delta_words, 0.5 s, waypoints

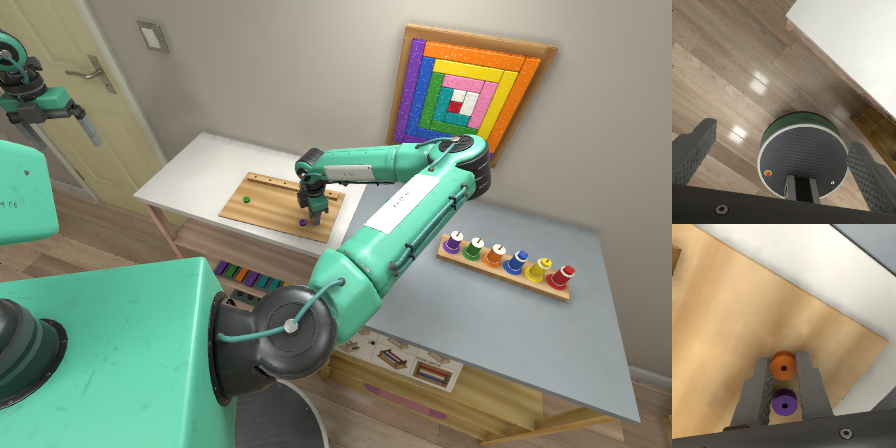R -52 730 618, -1 100 0, 40 0 -92, 21. L -625 457 614, 0 100 0, 98 0 17, 110. Base. Camera 753, 2 77 63, 100 -2 0

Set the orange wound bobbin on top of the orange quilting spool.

R right 20 up 75 near 6 tipaway 0 close 4 L right 0 tipaway 0 B500500500
